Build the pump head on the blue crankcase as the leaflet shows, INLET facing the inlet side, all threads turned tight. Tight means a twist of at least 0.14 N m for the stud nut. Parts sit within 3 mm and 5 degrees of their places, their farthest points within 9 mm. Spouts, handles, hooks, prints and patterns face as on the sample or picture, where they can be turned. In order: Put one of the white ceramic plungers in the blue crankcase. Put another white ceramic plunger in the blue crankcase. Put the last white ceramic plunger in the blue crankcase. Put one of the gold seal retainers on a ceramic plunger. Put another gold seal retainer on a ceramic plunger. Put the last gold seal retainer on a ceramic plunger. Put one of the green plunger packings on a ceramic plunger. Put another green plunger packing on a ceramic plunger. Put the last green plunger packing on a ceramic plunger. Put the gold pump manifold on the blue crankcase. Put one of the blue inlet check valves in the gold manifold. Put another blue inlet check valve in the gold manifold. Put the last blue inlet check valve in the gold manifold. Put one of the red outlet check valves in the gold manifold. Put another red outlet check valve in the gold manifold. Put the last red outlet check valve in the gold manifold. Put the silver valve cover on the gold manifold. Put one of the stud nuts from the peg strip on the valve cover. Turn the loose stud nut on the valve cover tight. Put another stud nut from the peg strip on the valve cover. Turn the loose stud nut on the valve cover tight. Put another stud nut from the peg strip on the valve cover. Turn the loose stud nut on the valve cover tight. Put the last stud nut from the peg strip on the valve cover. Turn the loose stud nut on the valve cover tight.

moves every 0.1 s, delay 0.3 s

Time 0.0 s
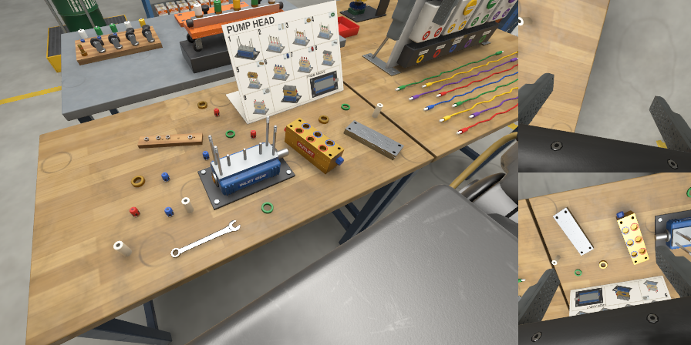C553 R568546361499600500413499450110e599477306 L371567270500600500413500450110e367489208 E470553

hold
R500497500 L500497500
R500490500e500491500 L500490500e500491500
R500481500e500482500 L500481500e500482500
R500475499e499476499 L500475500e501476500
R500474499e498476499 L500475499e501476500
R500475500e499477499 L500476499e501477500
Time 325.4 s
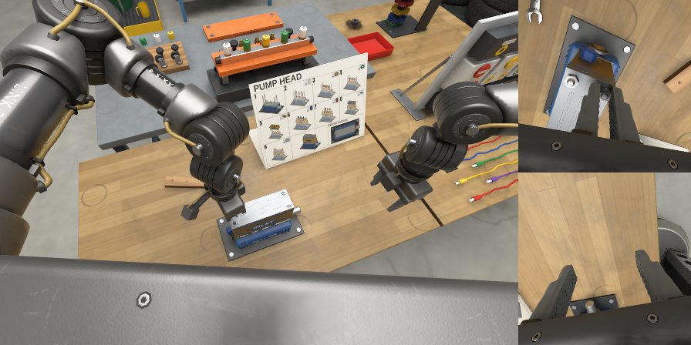C560 R581646313500600500535500406068e632547298 L480647303500600501449499586012e435550333 E503560

Re500500501 L500500500500525500500e502495500
L500500500500550500500
L500500500500563501500
L500500500500563501500
L500500500500563500500
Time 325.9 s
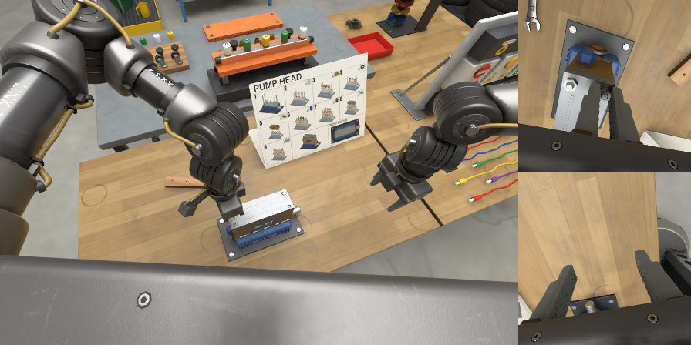C560 R581646313500600500535500406068e632547298 L480647303500600501469500595012e435550333 E503560

L500500500500564500500e503493501
L500500500500564500500
L500500499501563500500
L499500499501563500500
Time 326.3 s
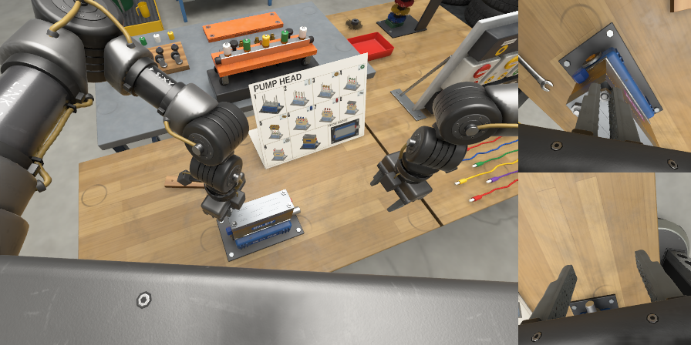C560 R581646313500600500535500406068e632547298 L480647303500600500555500584012e435549333 E503560

L499500499500564501500e504495500
L499500499500564501500
L499500499500564501500
L499500499500564501500
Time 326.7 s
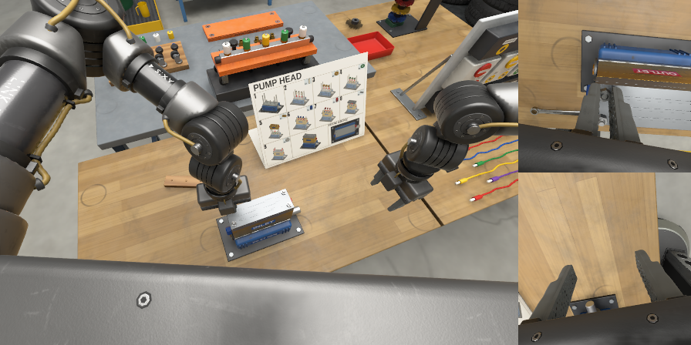C560 R580645313499600500535500406068e632546297 L480647303500600501600500510012e436547332 E503560

L499500499500564501500e504495500
L499500499500563500500
L498500500500563501500
L498500500501563501500e502496500
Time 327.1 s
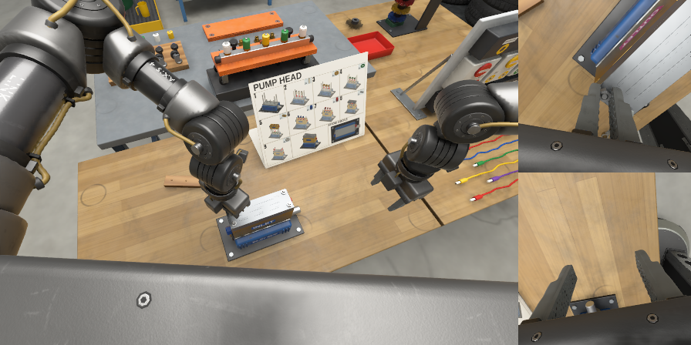C560 R580645313499600500535500406068e632546297 L480647303500600501569500428012e437545332 E503560

L498500500500563501500
L498500500500564501500e503493500
L498500500501564501500
L498500500501564501500
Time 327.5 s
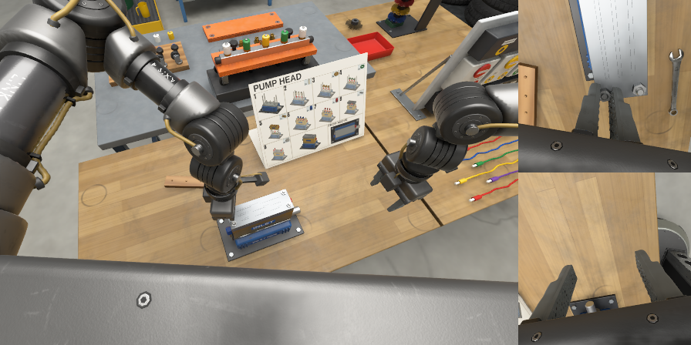C560 R580646313499600500535500406068e632547298 L480647303500600501487501401012e438544333 E503560

L498500500500562501500
L498500500500555501500
L499500501500545501510e502495500
L499500501500527501509
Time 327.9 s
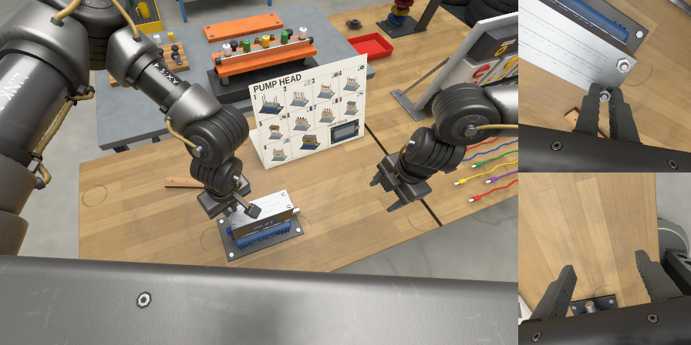C560 R580647313500600500535500406068e632547298 L480648303500600501415501448012e439544333 E503560

L499500501500511500500
L500499500500502500500
L500499500500496500500
L500500500500475500500
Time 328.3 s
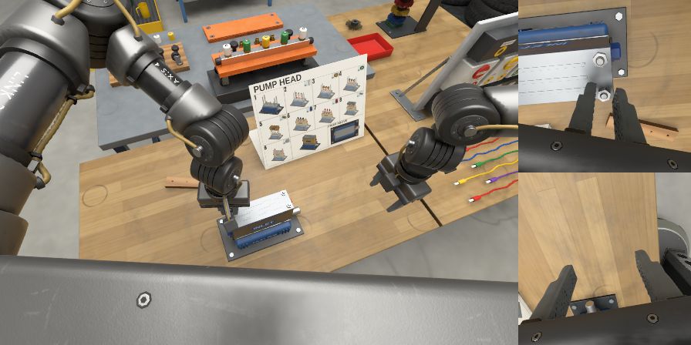C560 R581647313500600500535500406068e632548298 L479649303500600500400500499021e440543333 E503560

L500500500500452500500e499503500
L500500500500439500500
L500500500500436500500e500503500
L499500500500436500500
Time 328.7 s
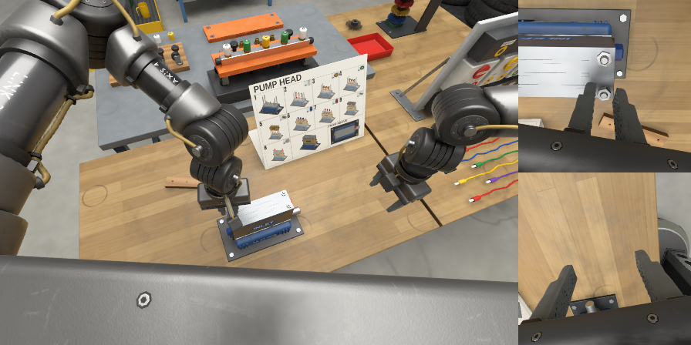C560 R581647313500600500535500406068e632548298 L479648303500600500403500477021e439543332 E503560

L500500499500435500500
L500500499500436499500e499502500
L500500500501437499500
L500500500500436500500
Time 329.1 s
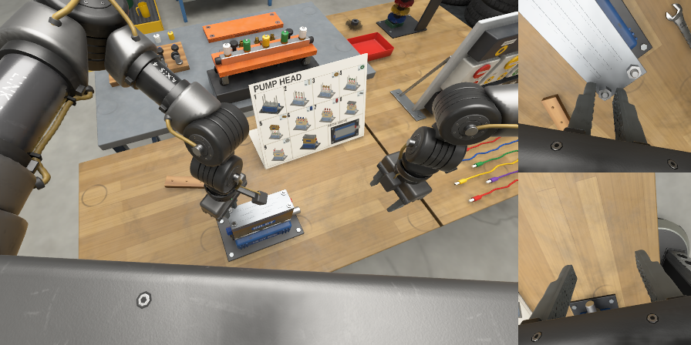C560 R581646313500600500535500406068e632547298 L479648303500600500457500410021e439544333 E503560

L500500500500436500500
L499500500500437500500
L499500500500437500500e499502501
L500500500500436499500
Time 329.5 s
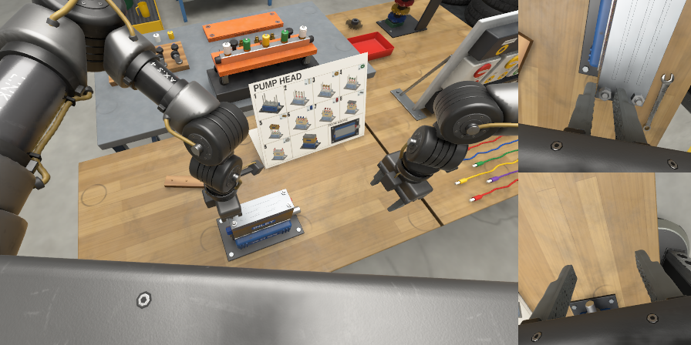C560 R580645313499600500535500406068e632547298 L480647303500600500544500410021e438544333 E503560

L500500500500436499500
L500500499500436500500e499503501
L500500499500436500500
L500500500500436500500
